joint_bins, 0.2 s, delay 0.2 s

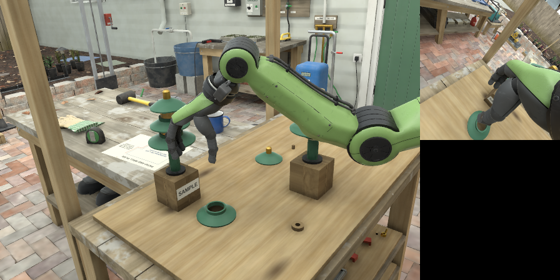R joints 60 19 67 -93 16, 696 -365 223, -1 0 -100, 87 -49 0, 67, tips 15 5 124, 21 88 125, 4 88 126, -12 88 122. Torso joints 626. Base. Camera 703 303 546, -6 -91 -40, -99 10 -7

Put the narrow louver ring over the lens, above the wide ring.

111 134 131 140 144 178 128 128 128 128 128 128 128 128 128 128 128 128 128 128 128 128
